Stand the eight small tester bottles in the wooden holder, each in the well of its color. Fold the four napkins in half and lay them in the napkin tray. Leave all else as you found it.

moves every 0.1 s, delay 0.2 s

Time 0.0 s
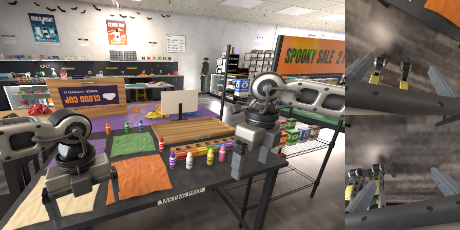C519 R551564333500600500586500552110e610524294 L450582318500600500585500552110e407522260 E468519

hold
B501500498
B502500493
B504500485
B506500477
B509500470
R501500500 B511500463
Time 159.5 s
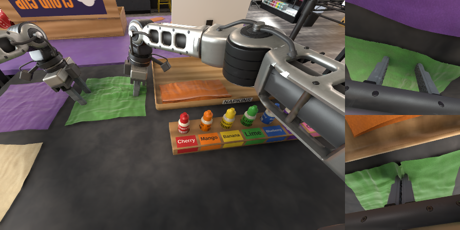C548 R465590360474597496513500401002e533530315 L421590355525597503487500599053e393532283 E492548

hold
L500502500500500500490
L500502500500500500490
hold
hold
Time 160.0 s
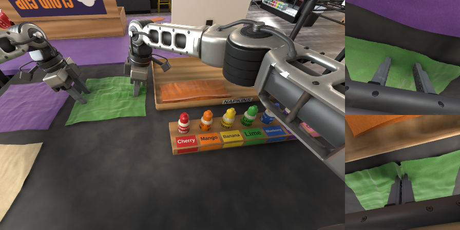C548 R465590360474596497513500401002e533530315 L421590355525597503487500599043e393532283 E492548

L500502500500500500492
hold
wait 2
L500502500500500500493
hold
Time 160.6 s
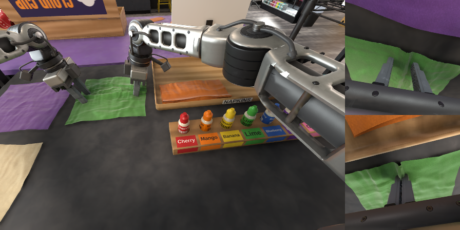C548 R465590360474596497513500401002e533530315 L421590355525597504487500599036e393532283 E492548

hold
hold
L499502500500500500493
hold
hold
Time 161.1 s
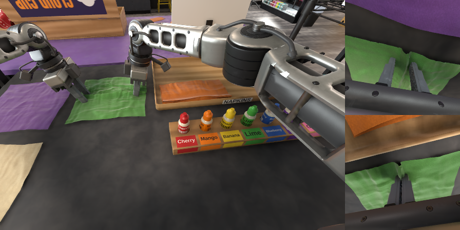C548 R465590360474596497513500401002e533530315 L421590355525597504487500599023e393532283 E492548

hold
L500502500499500500495
hold
hold
L500502500
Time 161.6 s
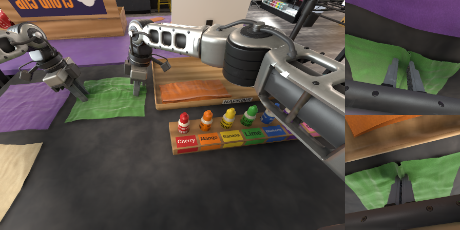C548 R465590360474596497513500401002e533530315 L421590355525597503487500599018e393532283 E492548

L500502500500500500493
hold
hold
hold
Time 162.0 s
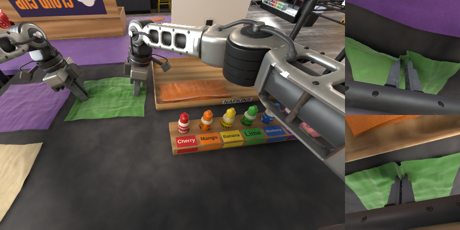C548 R465590360474597497513500401002e533530315 L421590355526597503487500599011e393532283 E492548

L500502500500500500494
L500502500500500500494
hold
hold
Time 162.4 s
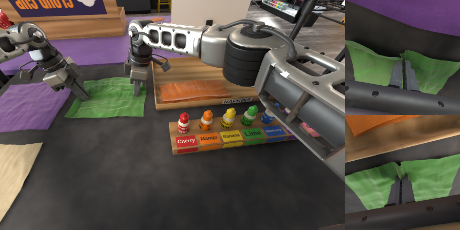C548 R465590360474596497513500401002e533530315 L421590355526597503487500599005e393532283 E492548

hold
L499503500500500500490
hold
hold
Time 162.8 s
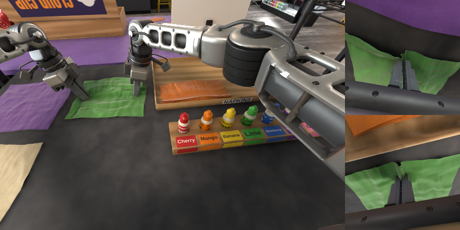C548 R465590360474596497513500401002e533530315 L421590355526597503487500599003e393532283 E492548

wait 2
R501501500 L498502501
R501500500 L498501501
R500497500 L498498500
R500494500 L498495500
R500491501 L498492500
R501490501 L499489500
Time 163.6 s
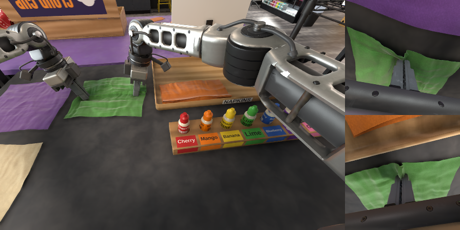C548 R465589360474596496513499401002e533530314 L421589355526597503487500599002e393531283 E492548

R501488501 L499487499
R501485500 L500486499
R501483500 L500483500
R501482501 L500482500
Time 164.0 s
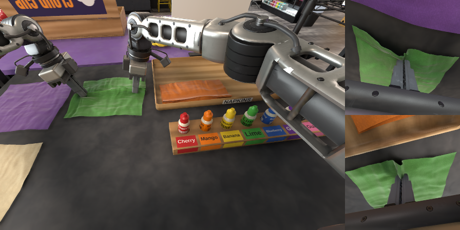C548 R465584360474596496513500401002e533527314 L421584355526597504487500599002e392529282 E492548

R501481501 L500481500
R500480501 L499480500
R500480501501500500500 L499480500
R501480501 L500480501
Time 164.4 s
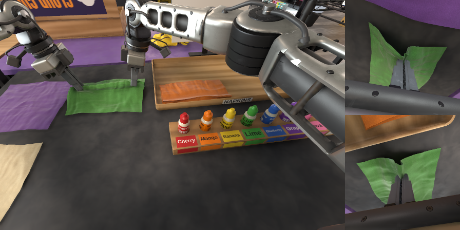C548 R465576360474596496513500401002e533523314 L421577355526596504487500599002e392526282 E492548

R501480501501500500500 L500480501501500501500
R501480502501500500500 L500480501
R501481502502500499500 L500480501502500500500
R501481502 L500481502
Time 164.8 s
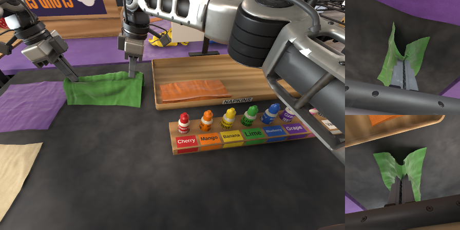C548 R465568361473596498513501401002e533519314 L421568355526597504487499599002e393522283 E492548

R501480502501500500500 L500480502501500501500
R501480502 L500481502501500501500
R501482501501500500500 L501481501
R501484501502500500500 L500484501501500500500
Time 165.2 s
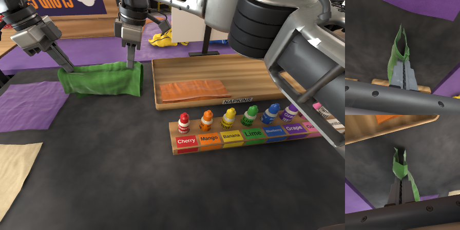C548 R466559362474596500513503401002e532515312 L421559356525597506487497599002e394519283 E492548

R501486501 L500487501
R501489501 L500489501501500501500
R501493501 L500493501
R501495501 L500495501
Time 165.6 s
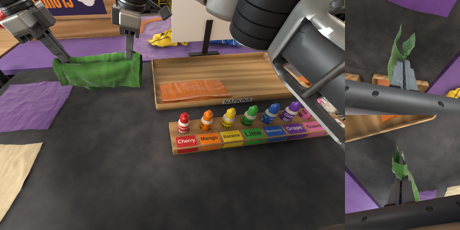C548 R466553362473596501513505401002e531512312 L421553356525596508487496599002e395516283 E492548

hold
hold
hold
hold
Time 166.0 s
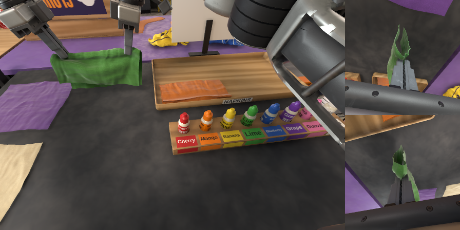C548 R466551362473596501513505401002e531511311 L422551357525597508487495599002e396515283 E492548

hold
hold
hold
hold
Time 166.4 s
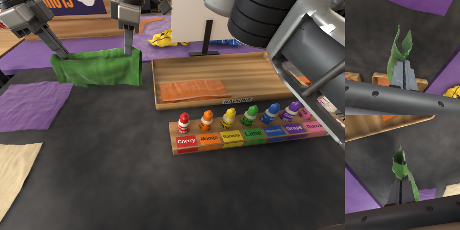C548 R466551362473596501513505401002e531511311 L422551357525597508487495599002e396515283 E492548

hold
hold
hold
hold
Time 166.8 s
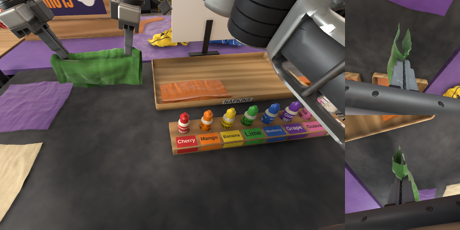C548 R466551362473596501513505401002e531511311 L422551357525597508487495599002e396515283 E492548

hold
hold
hold
hold
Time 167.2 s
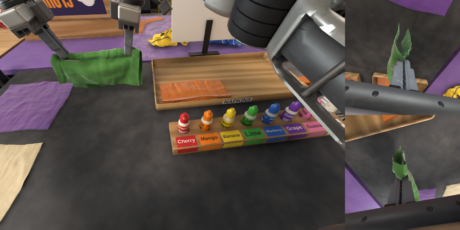C548 R466551362473596501513505401002e531511311 L422551357525597508487495599002e396515283 E492548

hold
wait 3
R502500501501500500500 L501500501501500500500
R503500502502500500500 L502500502
R505499504502500500500 L504499503502500500500
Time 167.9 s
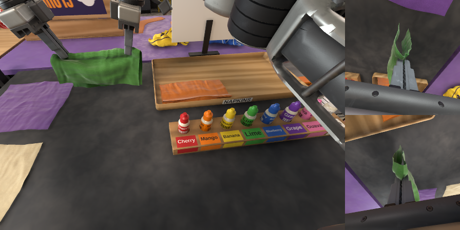C548 R466551362473596501513505401002e531511312 L422551357525596509487495599002e395515283 E492548

R507499506503500500500 L506499505503500501500
R510500507504500500500 L509499507504500501500
R513500508504500500500 L512499509504500501500
R514499511505500500500 L514499511505500501500
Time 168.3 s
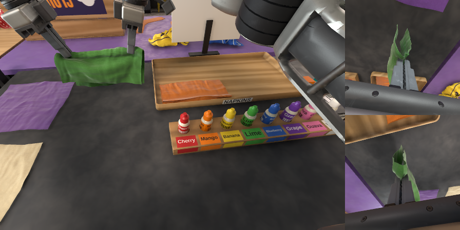C548 R469551365473596506513510401002e535511313 L425551359525596512487491599002e396515284 E492548

R516498513506500501500 L515499512506500501500
R519498514507500501500e524494503 L518499514507500501500e505496502
R521499515508500501500 L520499515508500501500
R523498517509500501500 L522498517509500501500
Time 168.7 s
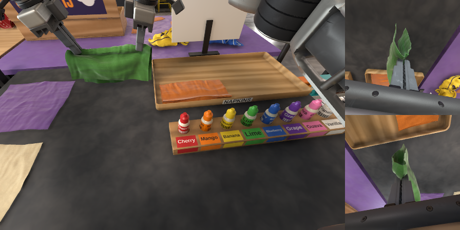C548 R476551370472595514513518402002e544510314 L431551364524595520488483598002e398515286 E492548

R525498519509500501500 L524499519510500502500
R527498520509500501500 L526498520510500502500
R527498520510500501500 L526498519510500501500
R526498520510500501500 L526498520510500501500
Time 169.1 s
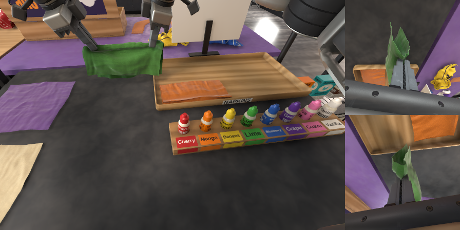C548 R486550377470592526512531406002e555509314 L441550372522592533488469594002e402515288 E492548

R526498520510501501500 L526498520511500502500
R527499520510501501500 L526499520511499502500
R527499520510500501500 L526499520510499501500
R526500520509500501500 L526499521509500501500
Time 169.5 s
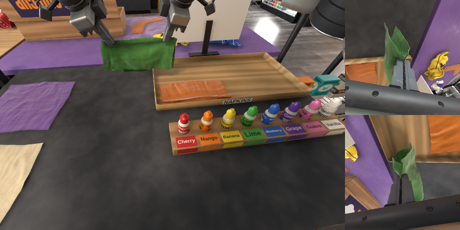C548 R497550386469586539511545411002e565510314 L452550380520586546489455589002e408515292 E492548

R526500520509500501500 L525500521509500502500
R526500520509500501500 L525501520509500502500
R526500520509500501500 L525501520509500501500
R525501520509500501500 L525501521509500501500
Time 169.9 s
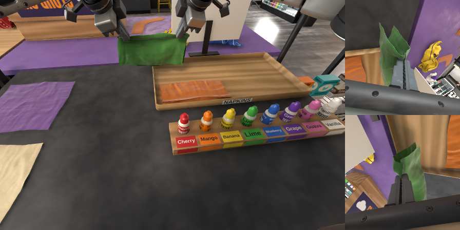C548 R509549395467579552511558419002e574512313 L465549389519579558490443582002e416515296 E492548

R526501520509500501500 L525501521510500501500
R526500520509501501500 L526501521510499501500
R526500520509501501500 L525500520509500501500
R525500520508500501500 L525500519509500502500
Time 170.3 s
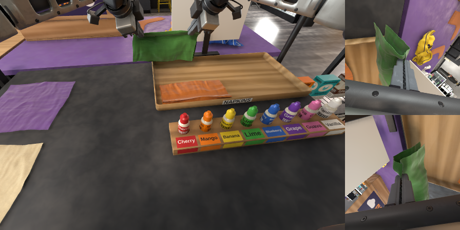C548 R519550403466572560510567426002e580516311 L474550397518572567490434574002e426517299 E492548

R524500519508500501500 L523501519509500502500
R522500517508500501500 L522501518508499501500
R520500516507500501500 L520500516507499501500
R517502514506501501500 L517501514507500501500
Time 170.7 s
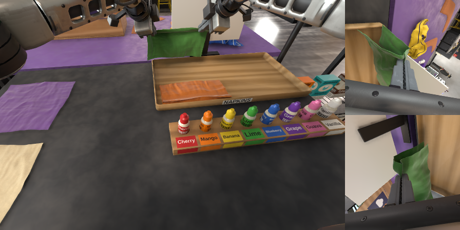C548 R529550410465564568509575434002e584520310 L484550405517564575492425566002e438519302 E492548

R513504512506501501500 L513504512506500501500
R508507509505500500500 L508507510505500501500
R505510507504500500500 L505509507504500500500
R502510505 L501511506503500500500
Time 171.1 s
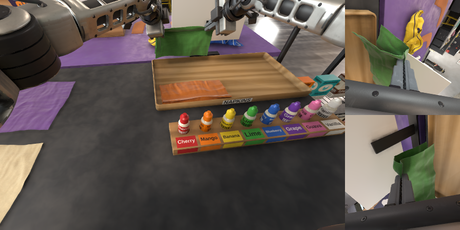C548 R535552415464558573508580441002e585523310 L490551410516558580493420559002e447522302 E492548

R500511504502500500500 L500511504
R500509503502500500500 L499509503502500501500
R500508503502500500500 L499507502
R500505502 L499505502
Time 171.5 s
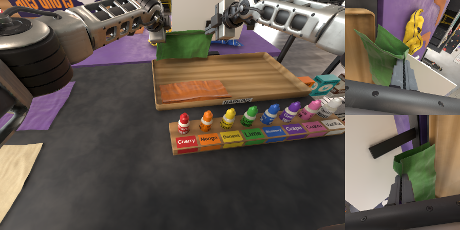C548 R535556417464555575508582444002e585526310 L491556412516555582493418556002e449525302 E492548

R500503501 L500503502
L500501501501499500500
hold
L499500500500500500500
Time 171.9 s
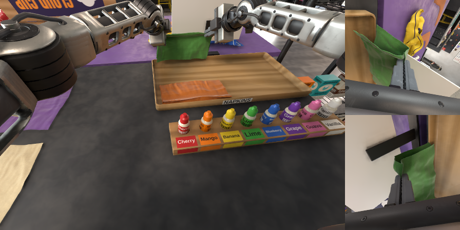C548 R535558418464554576507583444002e584527310 L491557412515554583493417556002e450526302 E492548

hold
hold
hold
hold
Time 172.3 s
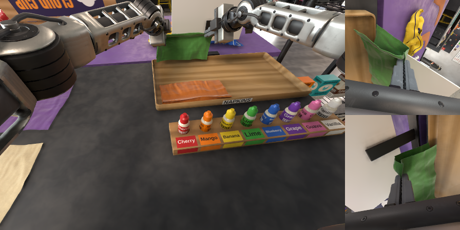C548 R535558418464554576507583444002e584527310 L490557412516554583493417556002e450526302 E492548

hold
hold
hold
hold
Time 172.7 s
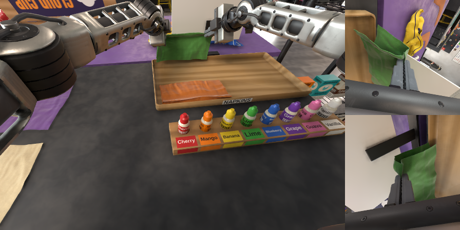C548 R535557418464554576507583444002e584527310 L490557412516554583493417556002e450526302 E492548

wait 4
L500500500
R500501500 L500501499
R501503499 L501503498
R501506497499500500500 L501506497498500500500
R502508495497500500500 L501508496497500500500
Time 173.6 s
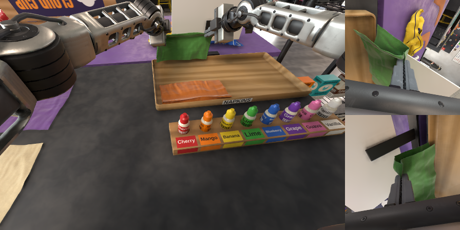C548 R535558418464554576507583444002e585527310 L491558412516554583493417556002e449526302 E492548

R502510492496500500500e504496498 L502510493496500499500
R503511489495500499500e506495497 L502511489496500499500
R503510487495500499500e508498496 L501510486495500499500
R502510485494500499500 L501509485494500500500
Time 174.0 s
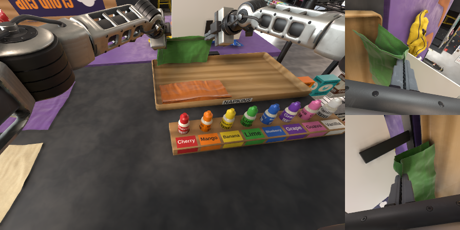C548 R536561415464558573508580441002e587526309 L491561410516558580492420559002e447527302 E492548

R502511484494500499500 L502511484494500500500
R503509485494500499500 L502511485494500499500
R502510486495500499500 L501510486495499499500
R502510487495500499500 L501509487495499500500
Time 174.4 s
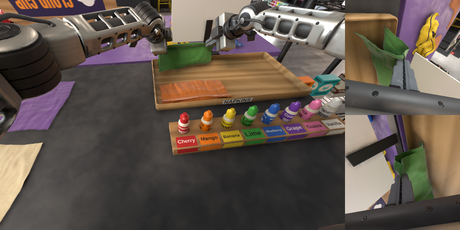C548 R536566409465564568509575434002e590525308 L492565403517564575492425565002e442526302 E492548

R502509489496500499500 L501508489496500500500
R502507491497500500500 L501508491496500500500
R501506493498500500500 L501507493497500499500
R501505495498500500500 L501505494498500500500
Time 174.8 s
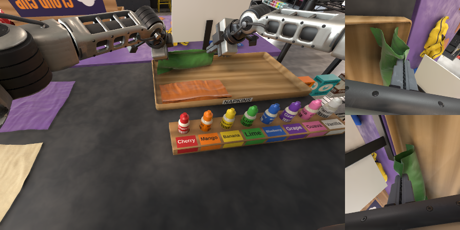C548 R537569404465569564509570430002e592526306 L493569398517568571491429570002e439526302 E492548

R500503496498500499500 L500504496498500500500
R501502497 L500502498
L500501499
hold
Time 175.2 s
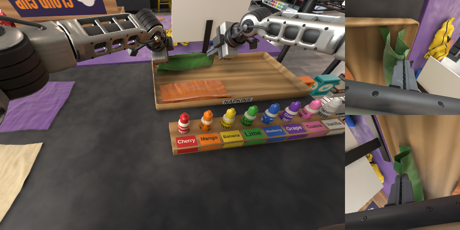C548 R537571401466571562510568428002e593526306 L493571396517571569491432573002e438527302 E492548

hold
hold
R500499501 L499499501
R500498503501501500500 L499498502501500500500
R500495505502501501500 L499496505502500500500
